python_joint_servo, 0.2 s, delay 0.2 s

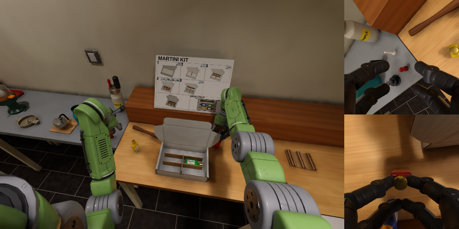R joints -2 55 11 22 138 125 54, 641 -170 941, -21 2 -98, 10 99 0, 13, tips 18 -15 146, 18 13 146, -18 5 145, -18 -5 145. L joints 20 -4 40 105 131 133 154, 534 365 1088, 54 20 -82, -57 -63 -53, 33, tips 18 25 147, 18 -25 147, -18 -25 147, -18 25 146. Torso joints 779. Base. Camera 115 13 1627, 68 11 -72, 15 -99 0
right.servo_j([-0.035, 0.957, 0.198, 0.388, 2.411, 2.174, 0.948])
right.gripper.move(0.013)
right.move_thumb(0.018, -0.015, 0.146)
right.move_index(0.018, 0.013, 0.146)
right.move_middle(-0.018, 0.005, 0.145)
right.move_ring(-0.018, -0.005, 0.145)
left.servo_j([0.354, -0.076, 0.699, 1.830, 2.282, 2.326, 2.685])
left.gripper.move(0.033)
left.move_thumb(0.018, 0.025, 0.147)
left.move_index(0.018, -0.025, 0.147)
left.move_middle(-0.018, -0.025, 0.147)
left.move_ring(-0.018, 0.025, 0.146)
torso.move(0.779)
base.move(0.000, 0.000, 0.000)

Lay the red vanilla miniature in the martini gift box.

right.servo_j([-0.005, 0.892, 0.444, 0.336, 2.259, 2.397, 0.774])
right.gripper.move(0.000)
right.move_thumb(0.018, -0.003, 0.141)
right.move_index(0.018, -0.005, 0.137)
right.move_middle(-0.018, -0.012, 0.136)
right.move_ring(-0.018, 0.011, 0.136)
left.gripper.move(0.034)
left.move_ring(-0.018, 0.025, 0.147)
